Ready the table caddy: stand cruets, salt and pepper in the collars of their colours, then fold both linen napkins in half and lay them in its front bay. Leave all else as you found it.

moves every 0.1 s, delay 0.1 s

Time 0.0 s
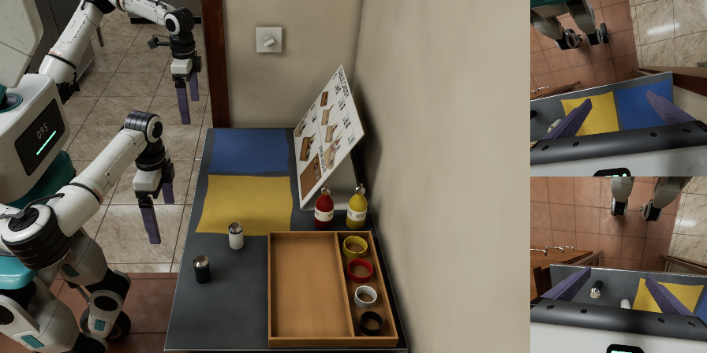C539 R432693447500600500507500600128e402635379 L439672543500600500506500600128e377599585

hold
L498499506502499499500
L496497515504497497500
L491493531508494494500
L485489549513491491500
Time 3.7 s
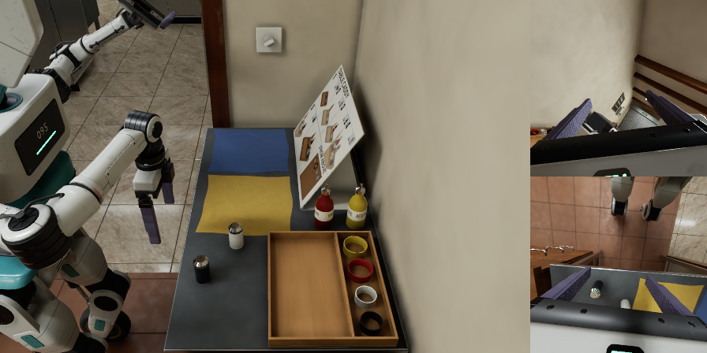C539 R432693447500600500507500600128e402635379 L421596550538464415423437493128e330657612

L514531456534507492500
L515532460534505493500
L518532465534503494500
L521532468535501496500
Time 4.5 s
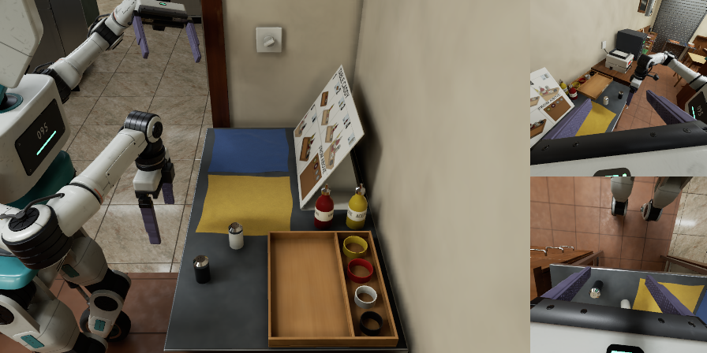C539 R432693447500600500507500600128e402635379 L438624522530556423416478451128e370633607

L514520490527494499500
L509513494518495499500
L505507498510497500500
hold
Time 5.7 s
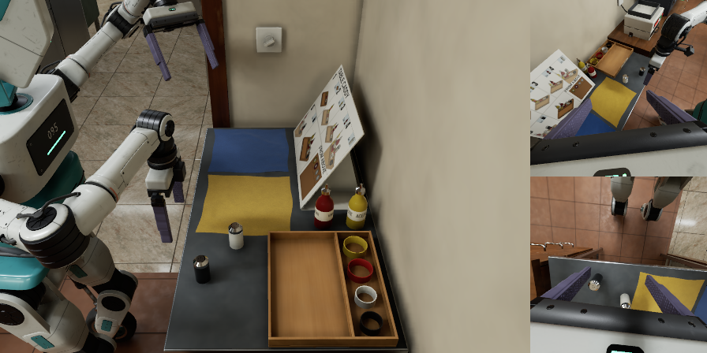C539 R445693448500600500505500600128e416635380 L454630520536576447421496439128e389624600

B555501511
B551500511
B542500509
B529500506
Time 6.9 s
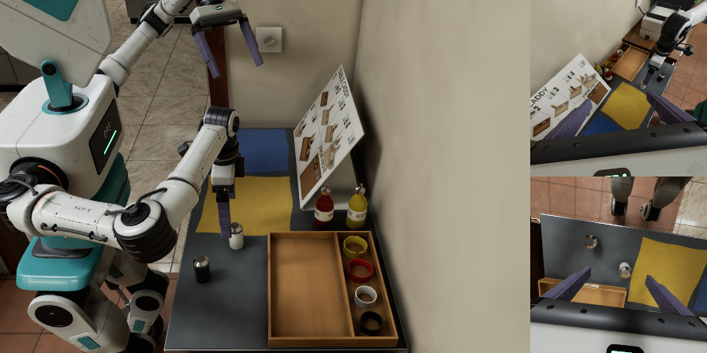C539 R472693452500600500501500600128e445635382 L478630523538576448423495437128e410624601

R508499503504509499460
R515499505507517498460
R522497507509524497460
R525496507511529497479
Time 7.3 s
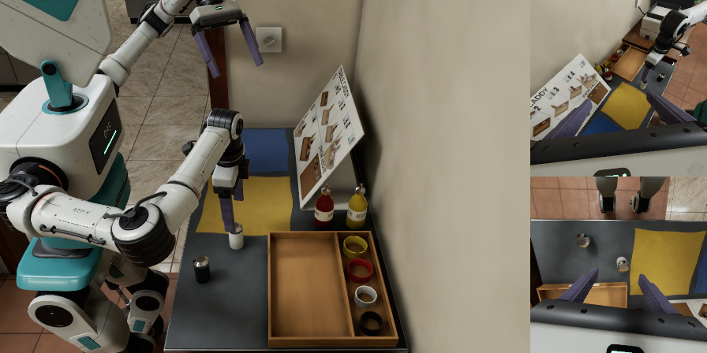C539 R478692454504599509525490596088e445637380 L478630524538576448423495437128e410624601

R527496507512530497500
R527496508513530498500
R527496508514530499500
R528495508515530500500
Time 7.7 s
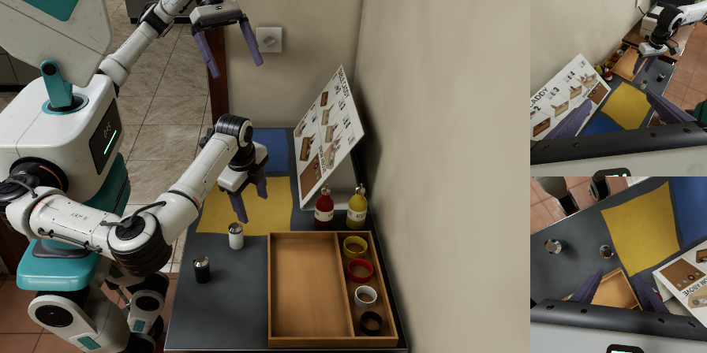C539 R490690457515596524565472571074e443639377 L478630524538576448423495437128e410624601

R528495508515529501500
R527496507516529502500
R527495507517529503500e497506494
R527495507518528504500e497507494
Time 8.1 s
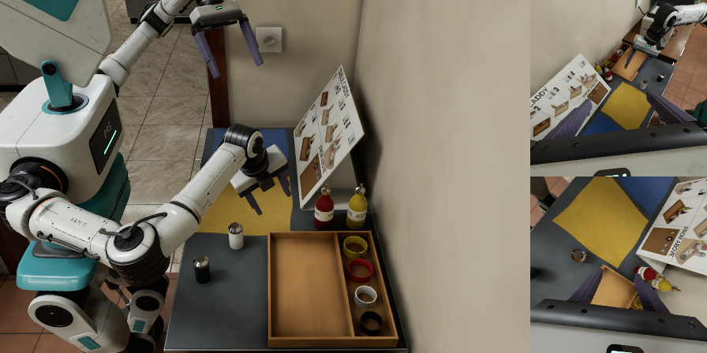C539 R502688460525589538589463527074e443642375 L478630524538576448423495436128e410624601

R527494508519527505500e498507496
R527495508520526506500
R527495507520525507500
R527494507521524508500
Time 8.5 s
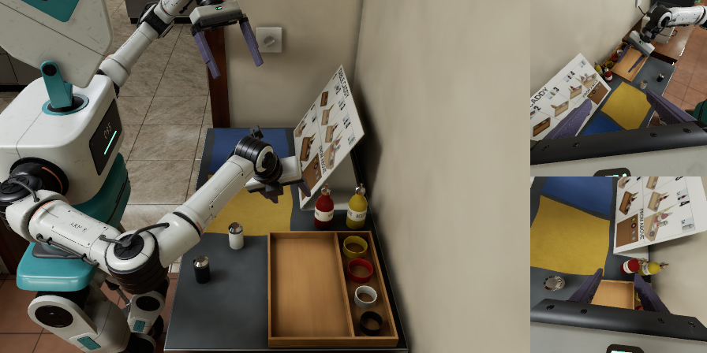C539 R515686464535579551594471479074e442646374 L478630524538576448423495436128e410624601

R526495507521523509500
R524499506519521508500
R521505506516517506500
R516514506512512504500
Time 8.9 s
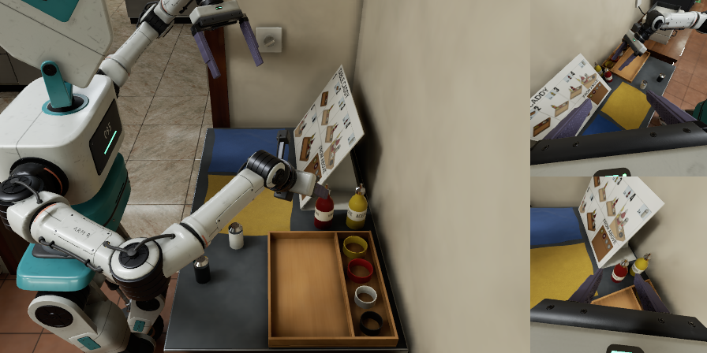C539 R525686466543568560584494446074e443652374 L478630524538576448423495437128e410624601

R511522505508508503500
R506528504
R503530503501501500500
R502524502
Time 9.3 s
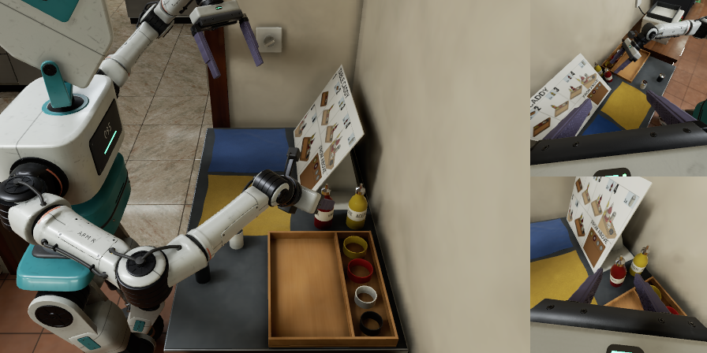C539 R529697468546564561580501440074e443658376 L478630524538576448423495437128e410624601

R501515501
R500506501
R500502500
hold
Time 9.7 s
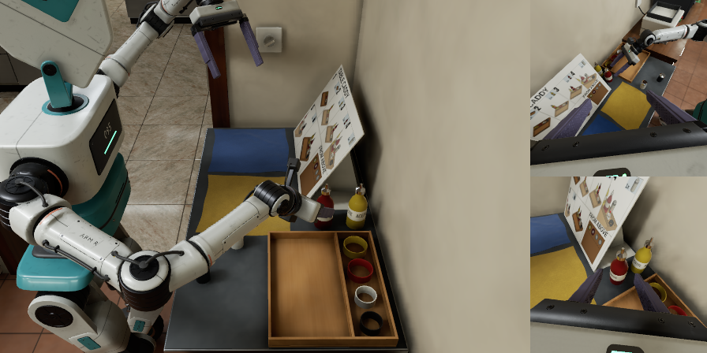C539 R529701469546564561580500440074e443660376 L478630524538576448423495437128e410624601

hold
R502503503
R505507507
R509513513
R513518516
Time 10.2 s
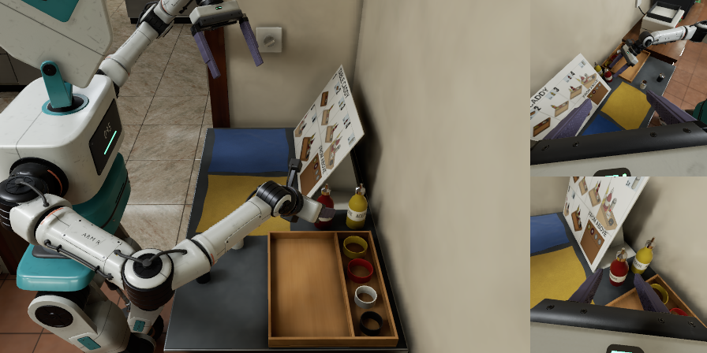C539 R531704472546564561580501440074e445662380 L478630523538576448423495436128e410624601

R513518517
R511515514500501499500
R508510510
R505506506
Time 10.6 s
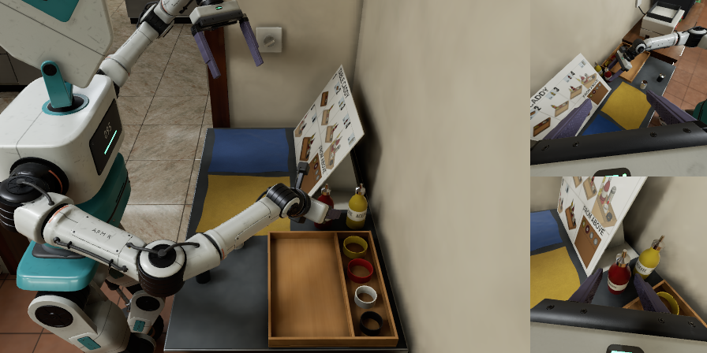C539 R536711478547564561579500439074e447665388 L478630524538576448423495436128e410624601

hold
R501501500
hold
hold
R500500501500500500460
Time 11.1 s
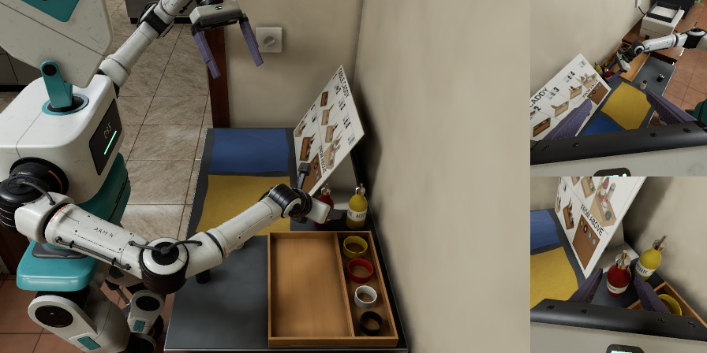C539 R537712479547564561579500439074e448665389 L478630523538576448423495437128e410624601

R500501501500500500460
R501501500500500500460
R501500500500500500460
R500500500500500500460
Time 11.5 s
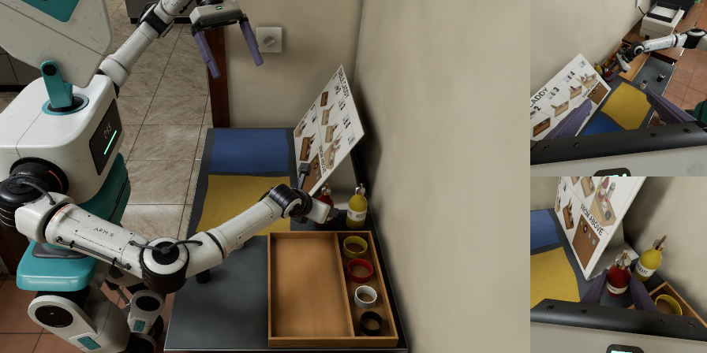C539 R537712479547564561579500439049e448666389 L478630524538576448423495437128e410624601

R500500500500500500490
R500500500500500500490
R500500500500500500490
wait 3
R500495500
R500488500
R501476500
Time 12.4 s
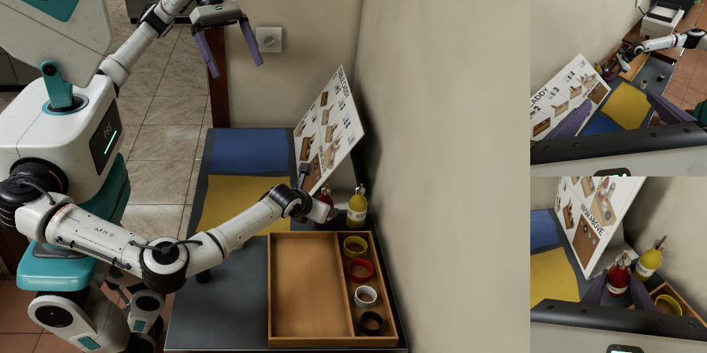C539 R537711479547564561579500439049e448665389 L478630524538576448423495437128e410624601

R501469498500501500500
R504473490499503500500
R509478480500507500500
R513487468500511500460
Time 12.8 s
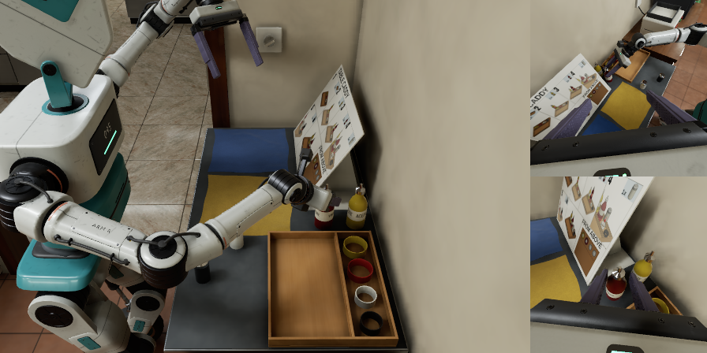C539 R538699476549565559577499436040e448658387 L478630524538576448423495437128e410624601

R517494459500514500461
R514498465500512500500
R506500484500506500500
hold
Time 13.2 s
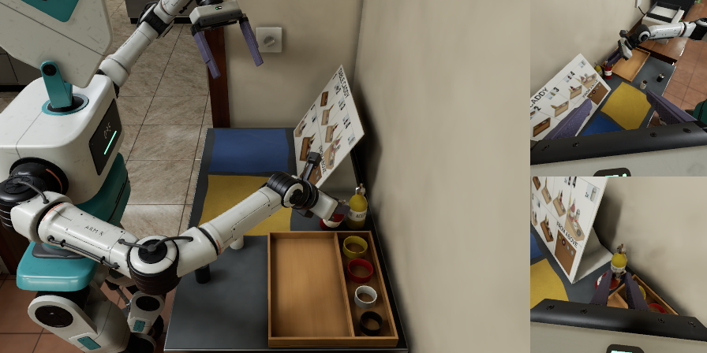C539 R544696461558564550565500424027e446656381 L478630523538576448423495437128e410624601

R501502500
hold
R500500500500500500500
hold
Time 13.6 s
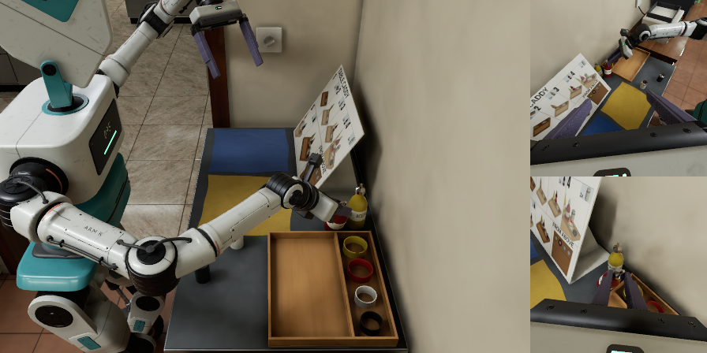C539 R544696461558564550565501424027e446656381 L478630524538576448423495437128e410624601

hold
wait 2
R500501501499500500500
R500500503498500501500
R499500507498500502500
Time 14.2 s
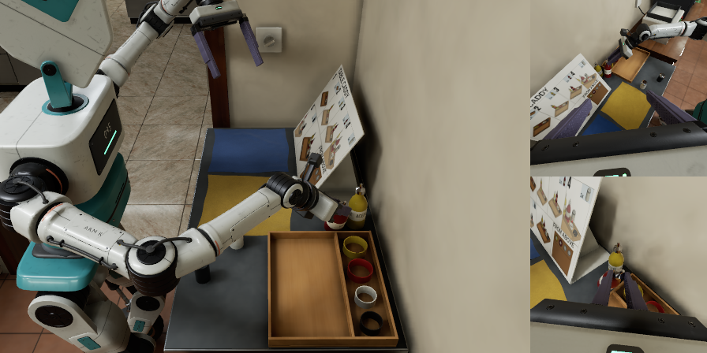C539 R544696462558565549565500424026e446656382 L478630523538576448423495437128e410624601

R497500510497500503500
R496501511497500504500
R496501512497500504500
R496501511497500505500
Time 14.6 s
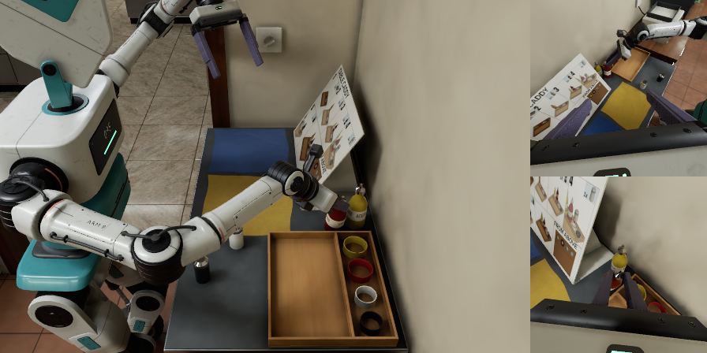C539 R543695466555570545564499424026e449653387 L478630523538576448423495437128e410624601

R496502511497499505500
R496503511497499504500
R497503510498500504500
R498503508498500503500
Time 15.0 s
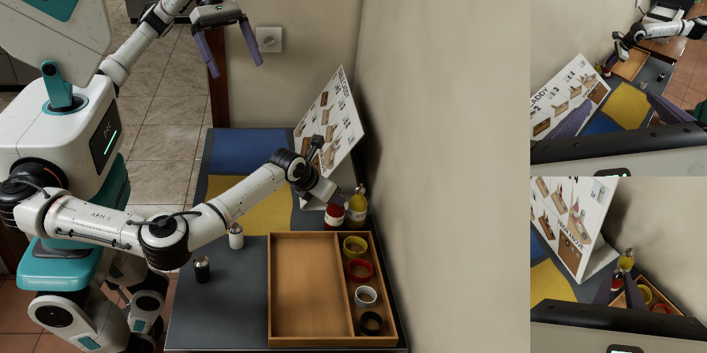C539 R541696471550575542565499424025e451651393 L478630524538576448423495436128e410624601

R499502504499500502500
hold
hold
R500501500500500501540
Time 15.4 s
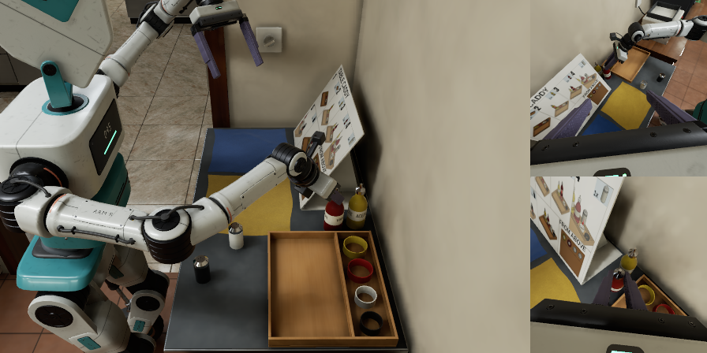C539 R541696472549576542565499424025e451651394 L478630523538576448423495437128e410624601

R500501501500500501540
R500501500500500500540
R500500500500500500540
R500499500500500500522
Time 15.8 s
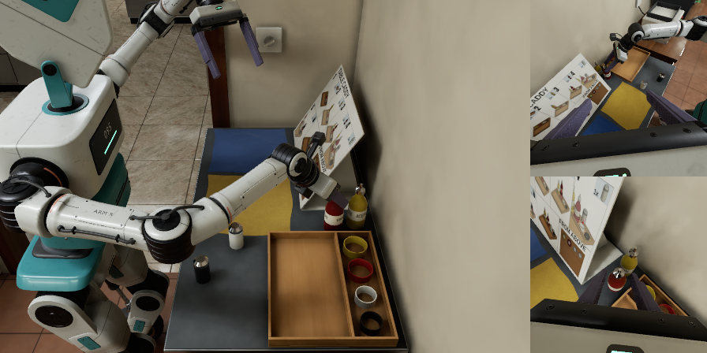C539 R541697472549577541565499424065e451651395 L478630523538576448423495437128e410624601

hold
hold
hold
R500501500
R501504500
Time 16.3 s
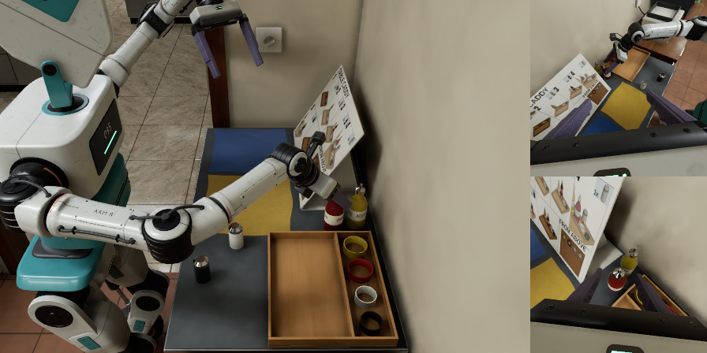C539 R541696472549577541565499424078e451651395 L478630524538576448423495437128e410624601

R501509501
R502514502
R502518503500501501500
R502521503
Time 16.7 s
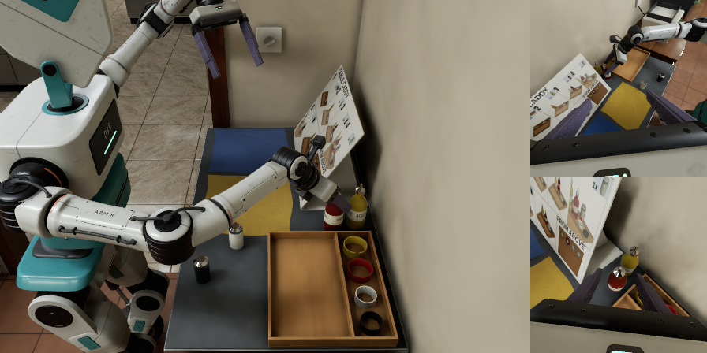C539 R541701472549577541565499424078e452653396 L478630524538576448423495437128e410624601

R503522503
R503520503501500500500
R502516502
R501510501
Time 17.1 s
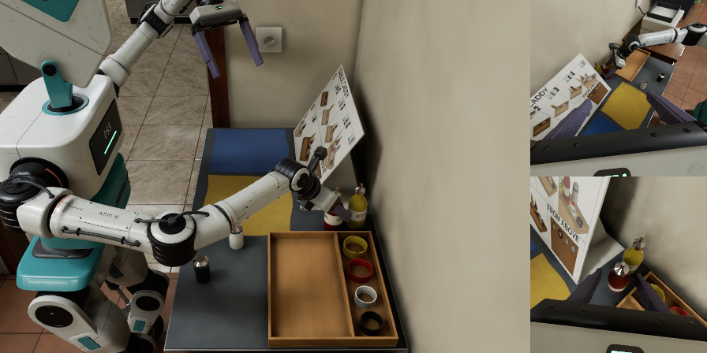C539 R543710474549577542564501424078e452658398 L478630524538576448423495436128e410624601

R500506500
R500502500500501500500
hold
hold
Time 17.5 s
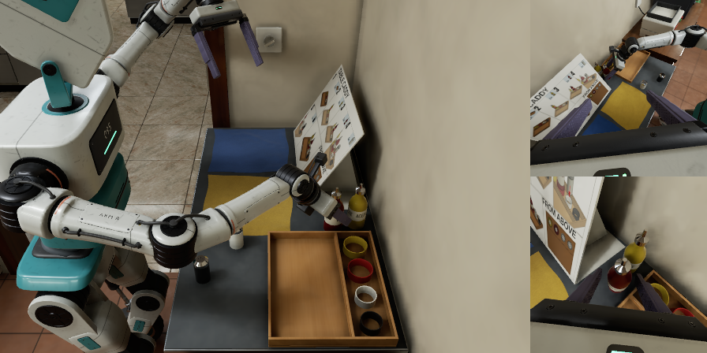C539 R543712474549577541564501423078e452658399 L478630523538576448423495437128e410624601

hold
R501501500500500500460
R502501500500500500460
R502501500500500500460
hold
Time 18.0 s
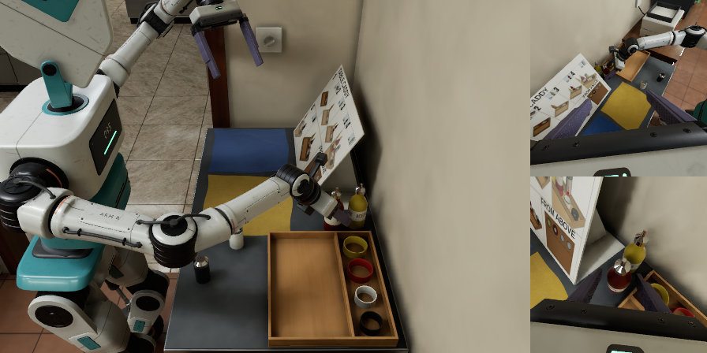C539 R543713474549577541564501423066e452658399 L478630524538576448423495437128e410624601

R500500500500500500460
R500500500500500500490
R500500500500500500490
R500500500500500500490
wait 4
R500494500
R500487500
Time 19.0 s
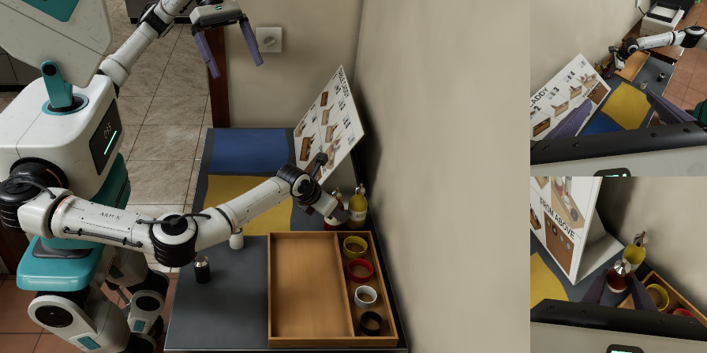C539 R543713474549577541564501423049e452658399 L478630524538576448423495437128e410624601

R500474499
R500467495500501500500
R504469485500503500500
R508478474500506500500
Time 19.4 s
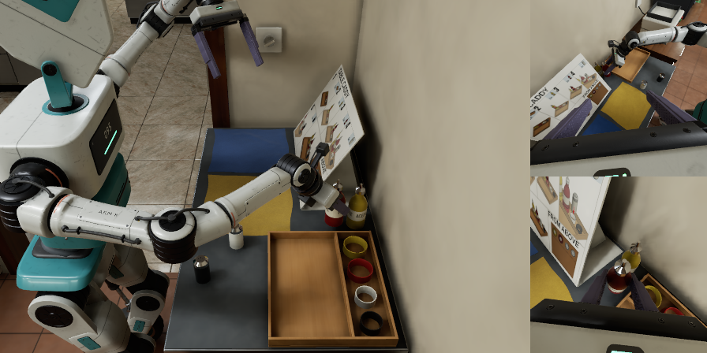C539 R544701472549577540563501422049e452652397 L478630524538576448423495437128e410624601

R511488461500509500500
R513495452500511499500
R514498449500512499500
R515499449500513500500
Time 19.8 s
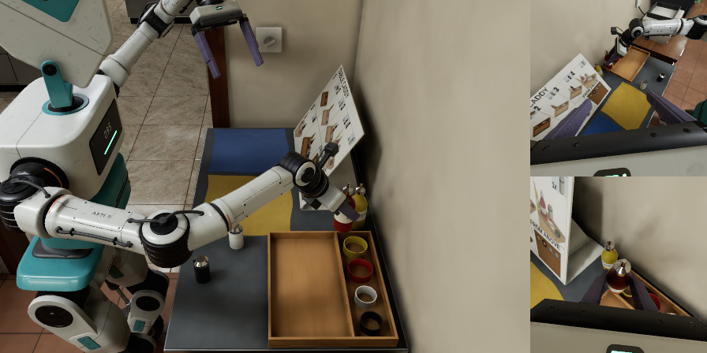C539 R549697454555577533551500414049e449651389 L478630523538576448423495437128e410624601

R514499450500512500500
R512500454500511499500
R508504469500507499500
R503508486500503500500
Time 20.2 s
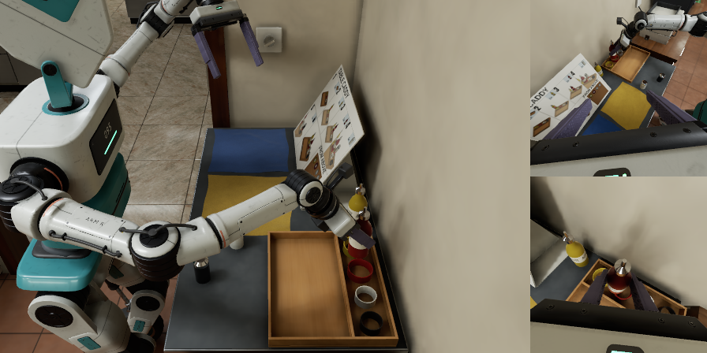C539 R555697433560576523535500406049e447651383 L478630523538576448423495437128e410624601

R501506497
hold
hold
hold
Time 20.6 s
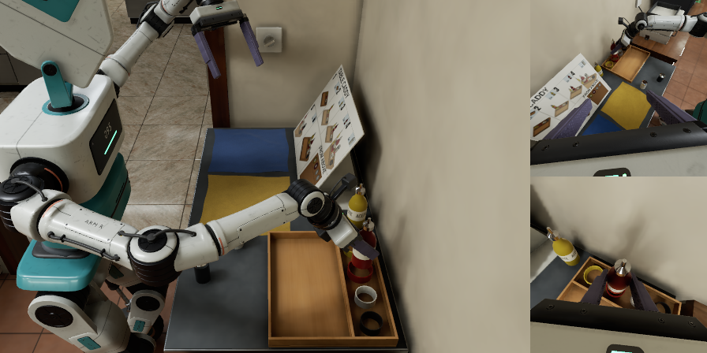C539 R555700432560577522534500406049e447652383 L478630524538576448423495437128e410624601

hold
hold
R500498501
hold
R500499501
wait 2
R499504499
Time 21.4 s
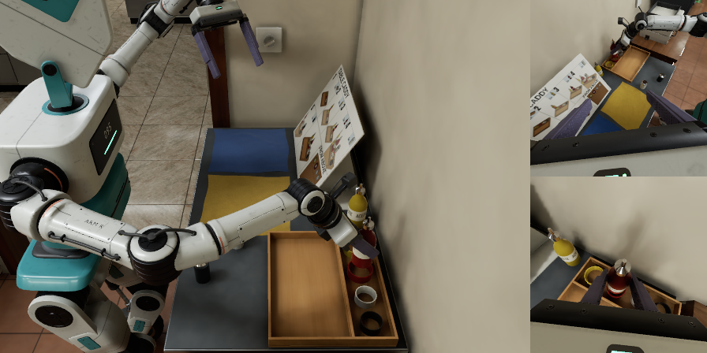C539 R555699432560577522534500406049e447651383 L478630523538576448423495437128e410624601

R499510499
R500515499
R500518499
R500517500
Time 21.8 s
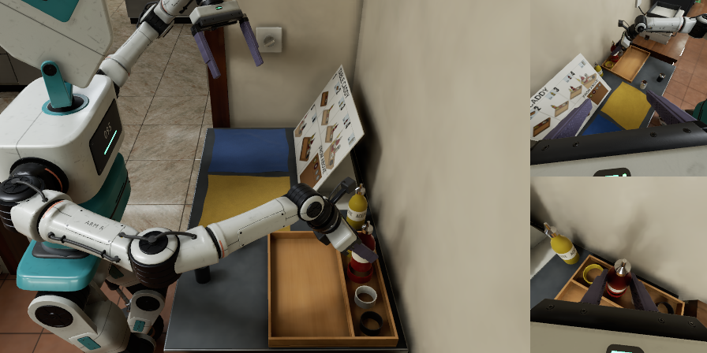C539 R555705432560577522534500406049e447654383 L478630523538576448423495437128e410624601

R500514500
R499509500
R499505500
hold
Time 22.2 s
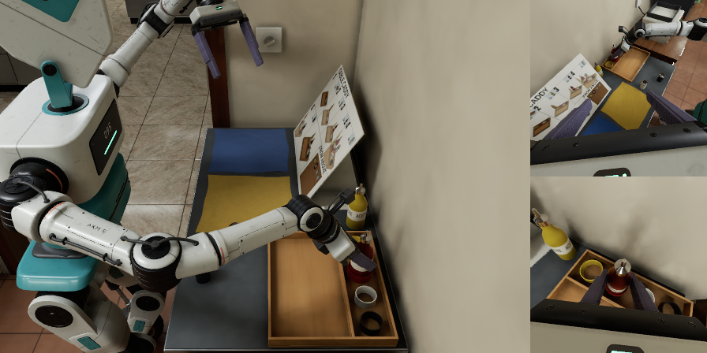C539 R555710432560577522534500406049e447657383 L478630523538576448423495437128e410624601

hold
hold
hold
R500501500500500500510
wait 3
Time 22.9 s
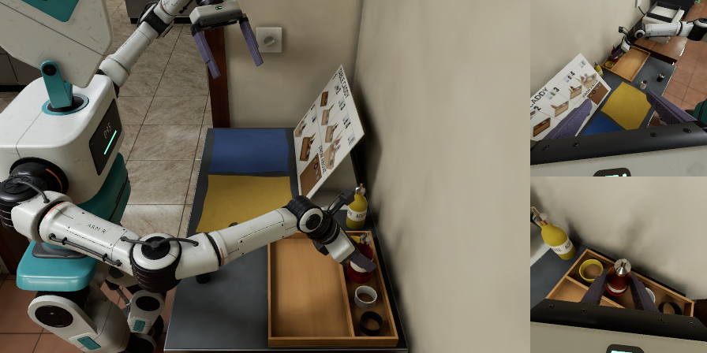C539 R555711432560577522534500406058e447657383 L478630524538576448423495437128e410624601

R500499500
R497495499
R494491498
R490483496
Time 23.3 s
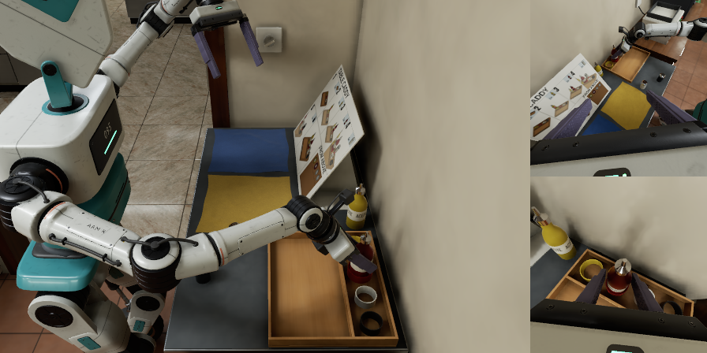C539 R554709432560576522534500406059e446656382 L478630524538576448423495437128e410624601

R486474494
R483466494e492480482
R483462495
R486460499
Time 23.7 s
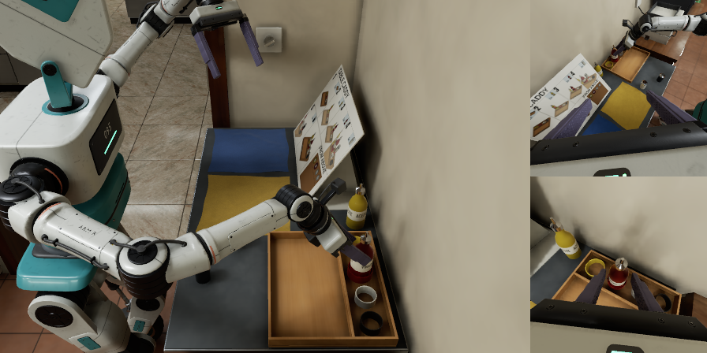C539 R548697429561576522534500406059e442648374 L478630523538576448423495437128e410624601

R490460507500499500521
R495466521501497498500
R500475536502496496500
R503487546502495495500
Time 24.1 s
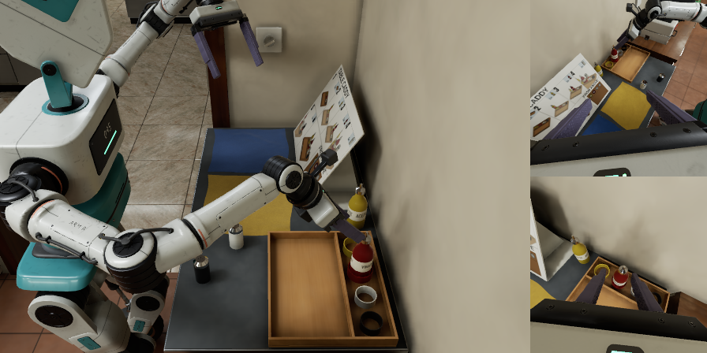C539 R544681435562575525537500407073e443643376 L478630523538576448423495437128e410624601

R504495550502494495500
R504500550503494495500
R504502549503495495500
R504510545502495495500
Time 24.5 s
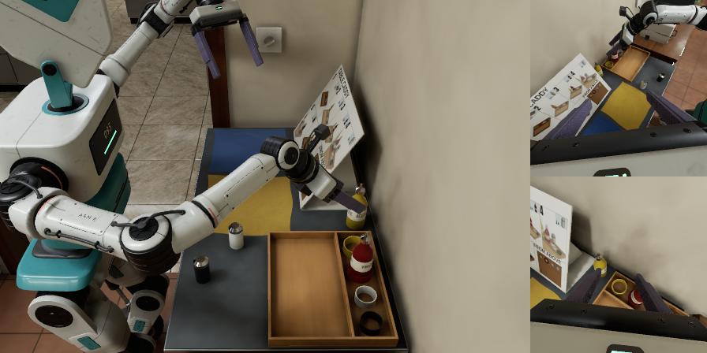C539 R546679457565569533545501410080e448644386 L478630524538576448423495436128e410624601

R504519539502496495500
R504528525501497497500
R504533511
R504534504
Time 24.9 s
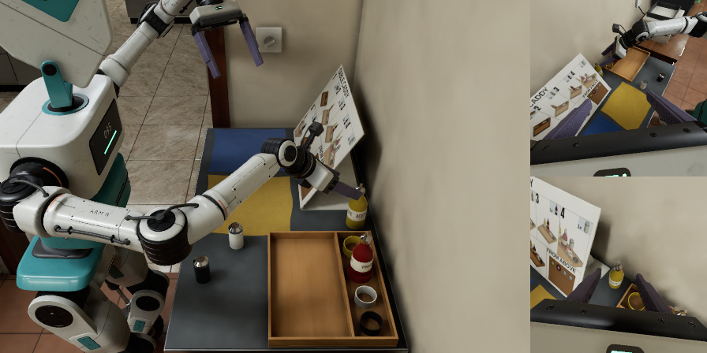C539 R548688471566565537549500413080e451651393 L478630524538576448423495436128e410624601

R503532502
R502523501
R501514500e500505501
R500506500
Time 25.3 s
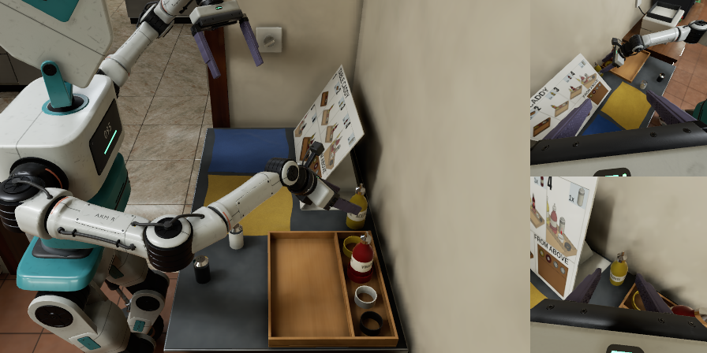C539 R549700472566565537549500413080e451656394 L478630524538576448423495437128e410624601

hold
R500500500
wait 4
R500500499
hold
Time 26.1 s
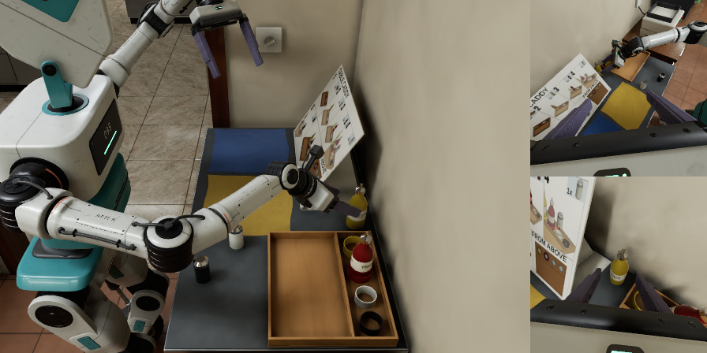C539 R549701472566565537549500413080e451656394 L478630524538576448423495437128e410624601

hold
hold
R504504502
R508508504
